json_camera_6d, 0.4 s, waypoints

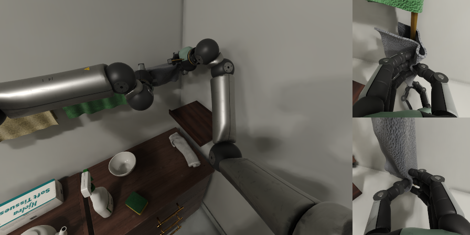R 14 -253 675, -36 -19 91, -24 -93 -28, 4, tips 0 -13 143, 23 4 145, 0 9 147, -23 2 145. L -135 -179 610, -14 -52 84, -8 -84 -53, 4, tips 0 11 143, 23 -2 145, 0 -11 147, -23 1 145. Base. Head -8 42. Camera 808, 0 -74 -67
{"right": {"position": [0.014, -0.253, 0.675], "rotation": [-0.902, 0.319, -0.290, -0.237, -0.929, -0.284], "gripper": 0.004, "thumb": [0.000, -0.013, 0.143], "index": [0.023, 0.004, 0.145], "middle": [0.000, 0.009, 0.147], "ring": [-0.023, 0.002, 0.145]}, "left": {"position": [-0.135, -0.179, 0.610], "rotation": [-0.988, 0.139, -0.073, -0.080, -0.842, -0.533], "gripper": 0.004, "thumb": [0.000, 0.011, 0.143], "index": [0.023, -0.002, 0.145], "middle": [0.000, -0.011, 0.147], "ring": [-0.023, 0.001, 0.145]}, "base": [0.000, 0.000, 0.000], "head": [-0.140, 0.732]}

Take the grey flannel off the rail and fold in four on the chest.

{"right": {"position": [0.031, -0.215, 0.636], "rotation": [-0.939, 0.243, -0.243, -0.104, -0.875, -0.473], "gripper": 0.000, "thumb": [0.000, -0.007, 0.141], "index": [0.023, 0.003, 0.145], "middle": [0.000, 0.001, 0.144], "ring": [-0.023, 0.002, 0.144]}, "left": {"position": [-0.145, -0.148, 0.572], "rotation": [-0.995, 0.067, 0.074, -0.093, -0.897, -0.433], "gripper": 0.000, "thumb": [0.000, 0.006, 0.141], "index": [0.023, -0.001, 0.145], "middle": [0.000, -0.004, 0.145], "ring": [-0.023, 0.002, 0.144]}, "base": [0.000, 0.000, 0.000], "head": [-0.139, 0.732]}
